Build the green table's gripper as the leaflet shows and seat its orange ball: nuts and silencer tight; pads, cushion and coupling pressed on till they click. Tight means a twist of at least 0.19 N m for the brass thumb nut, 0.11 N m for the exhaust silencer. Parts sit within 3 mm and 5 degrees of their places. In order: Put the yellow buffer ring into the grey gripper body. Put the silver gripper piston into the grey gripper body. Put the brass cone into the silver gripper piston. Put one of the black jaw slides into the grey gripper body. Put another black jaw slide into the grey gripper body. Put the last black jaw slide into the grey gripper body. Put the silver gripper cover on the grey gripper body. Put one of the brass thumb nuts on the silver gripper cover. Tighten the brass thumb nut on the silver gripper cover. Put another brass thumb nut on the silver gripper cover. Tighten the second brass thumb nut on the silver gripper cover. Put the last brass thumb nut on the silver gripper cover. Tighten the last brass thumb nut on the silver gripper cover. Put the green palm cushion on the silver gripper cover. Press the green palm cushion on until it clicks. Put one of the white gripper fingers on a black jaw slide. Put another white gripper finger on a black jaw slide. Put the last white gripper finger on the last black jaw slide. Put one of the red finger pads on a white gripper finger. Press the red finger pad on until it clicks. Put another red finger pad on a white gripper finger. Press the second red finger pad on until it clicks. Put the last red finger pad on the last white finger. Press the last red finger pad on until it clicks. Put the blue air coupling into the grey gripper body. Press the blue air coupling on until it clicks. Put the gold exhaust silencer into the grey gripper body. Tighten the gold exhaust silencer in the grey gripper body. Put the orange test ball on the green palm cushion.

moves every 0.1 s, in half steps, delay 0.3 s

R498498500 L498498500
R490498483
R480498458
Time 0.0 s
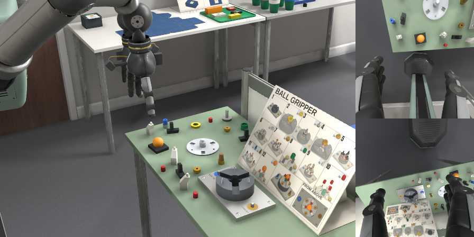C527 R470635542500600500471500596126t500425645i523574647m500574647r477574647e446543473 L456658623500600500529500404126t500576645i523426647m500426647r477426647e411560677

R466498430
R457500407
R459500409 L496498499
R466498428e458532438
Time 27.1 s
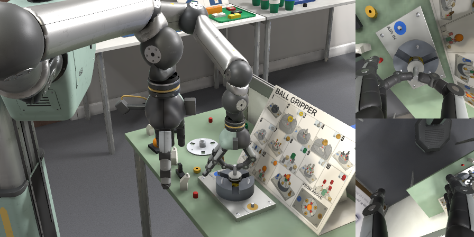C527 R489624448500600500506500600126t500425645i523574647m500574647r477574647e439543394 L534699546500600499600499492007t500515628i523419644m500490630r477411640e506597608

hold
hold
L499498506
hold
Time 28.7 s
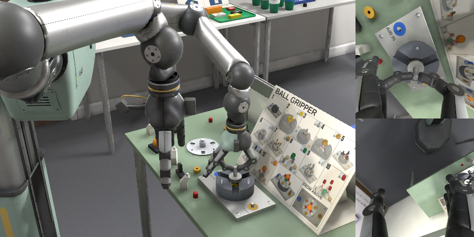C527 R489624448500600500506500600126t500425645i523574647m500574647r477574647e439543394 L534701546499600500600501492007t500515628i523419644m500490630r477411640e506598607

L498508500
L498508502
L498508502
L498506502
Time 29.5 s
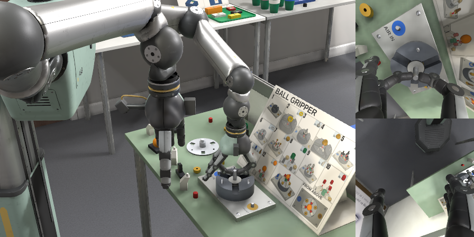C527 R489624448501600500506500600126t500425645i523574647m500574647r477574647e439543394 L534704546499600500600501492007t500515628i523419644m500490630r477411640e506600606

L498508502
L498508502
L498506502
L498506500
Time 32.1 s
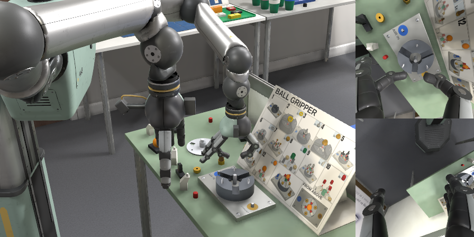C527 R489624448500600500506500600126t500425645i523574647m500574647r477574647e439543394 L534685546500600500600500491034t500527629i523406636m500476631r477404635e507589609

L457540607498510502500i500498498r500498498
L459564605498516502500
L457572601500520500500
L457572599500522498500
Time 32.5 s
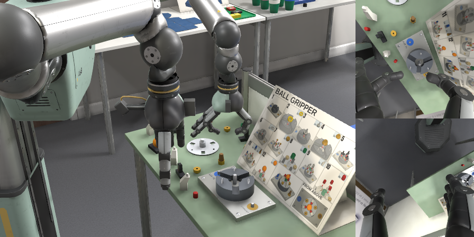C527 R488624448500600500506500600126t500425645i523574647m500574647r477574647e439543394 L529675560500600500599500490043t500532629i523398630m500471631r477399630e503571619

L457572599500524500500
Re502498502 L459572601500526500500e443548571
L465572600500526498500e439552565
L479570601500528498500e442544555
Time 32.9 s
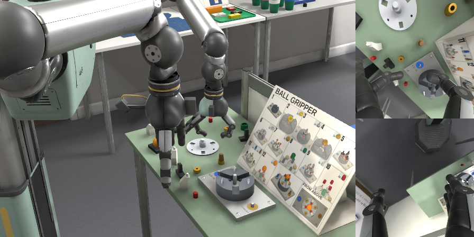C527 R489624449500600500506500600126t500425645i523574647m500574647r477574647e439543394 L520691583500600500597500474044t500532629i523398629m500471631r477398629e494578637

L527556584500528500500e472534523
L579536562500524500500
L613518536500522500500
L625504518500520498500
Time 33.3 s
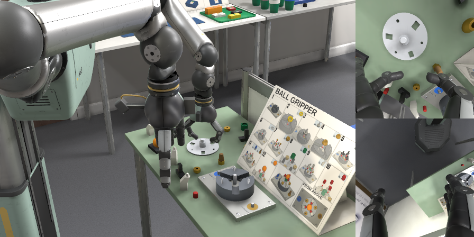C527 R488624449501600500506500600126t500425645i523574647m500574647r477574647e439543394 L514707605500600500589500455044t500532629i523398629m500471631r477398629e481588651

L622500511500516498500
L608504510502510498500
L571516506502504498500
L535526504
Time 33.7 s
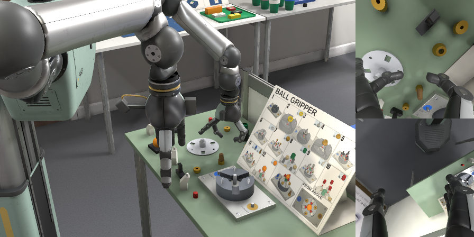C527 R489624449500600500506500600126t500425645i523574647m500574647r477574647e439543394 L540711612500600499581500441044t500532629i523398629m500471631r477398629e487592644

L513518505
L502504502
hold
hold
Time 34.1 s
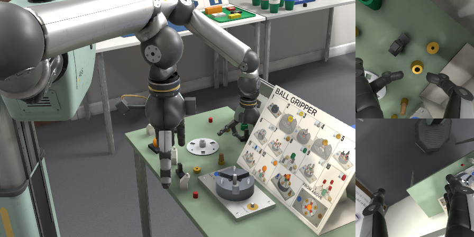C527 R489624449501600500506500600126t500425645i523574647m500574647r477574647e439543394 L554715613500600500579500438044t500532629i523398629m500471631r477398629e496596631

hold
hold
hold
L498498498
hold
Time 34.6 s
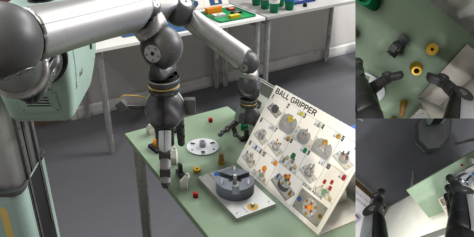C527 R489624449500600500506500600126t500425645i523574647m500574647r477574647e439543394 L554715613500600500579500438044t500532629i523398629m500471631r477398629e496597631

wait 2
L498516498
L498532496
L498534498
L498526500
L498514500
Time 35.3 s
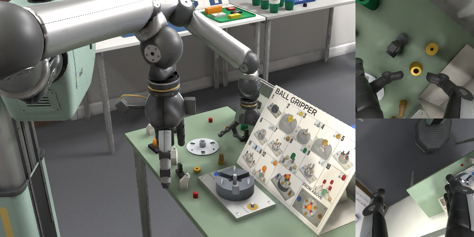C527 R489624449501600500506500600126t500425645i523574647m500574647r477574647e439543394 L554717613500600500579500438044t500532629i523398629m500471631r477398629e497598630

hold
hold
hold
Lt500497500m500501500
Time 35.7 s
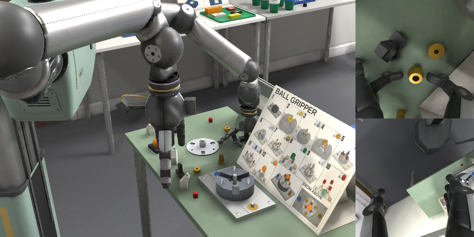C527 R489624449500600500506500600126t500425645i523574647m500574647r477574647e439543394 L554723613500600500579500438043t500532629i523398629m500471630r477398629e497602627

Lt500494500m500505500
L498500502
hold
Lt500497500m500504500
Lm500504500
Lt500497500m500504500
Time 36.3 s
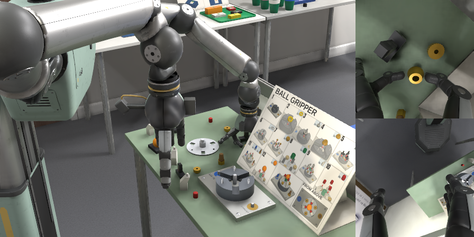C527 R489624449500600500506500600126t500425645i523574647m500574647r477574647e439543394 L554723613500600500579500438036t500528629i523398629m500474630r477398629e497602627

Lt500497500m500504500
Lt500501500m500500501
Lt500500499i500501501m500502499r500501501
Lt500498499i500505504m500504498r500506505
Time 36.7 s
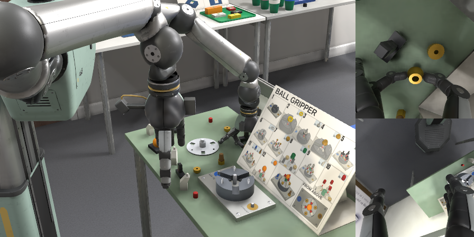C527 R489624449500600500506500600126t500425645i523574647m500574647r477574647e439543394 L554723613500600500579500438028t500525629i523398629m500479630r477398629e497602627

Li500506505
L498500500t500496500i500506505m500505499r500506505
Lt500496499i500506505r500506505
Li500506505r500506505
Li500506505r500506505
Li500506505m500505498r500506505
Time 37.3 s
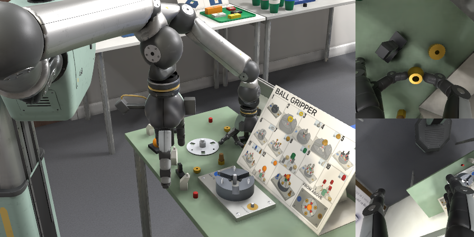C527 R489624449501600500506500600126t500425645i523574647m500574647r477574647e439543394 L554723613500600500579500438028t500525628i523401632m500480630r477401632e497602627

Lr500507505
L500502498498502498500
L500502498
hold
